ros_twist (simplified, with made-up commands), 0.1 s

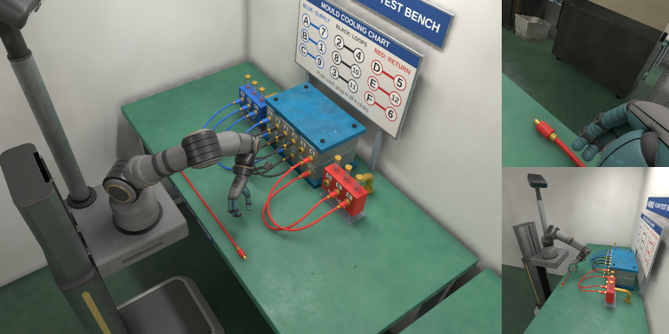R 355 -128 86, 5 -42 -91, -97 -24 6, 26, tips 13 20 104, 20 59 105, 5 59 105. Base. Camera -94 -874 1190, 37 59 -72, 84 -54 0

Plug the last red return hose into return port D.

twist: {linear: {x: -0.135, y: -0.145, z: -0.088}, angular: {x: 0.08, y: 0.14, z: -0.59}}
gripper: {position: 0.026}
thumb: {thumb_x: 0.000, thumb_y: 0.000, thumb_z: 0.000}
index: {index_x: 0.000, index_y: 0.000, index_z: 0.000}
middle: {middle_x: 0.000, middle_y: 0.000, middle_z: 0.000}
cmd_vel: {linear: {x: 0.000, y: 0.000}, angular: {z: 0.00}}
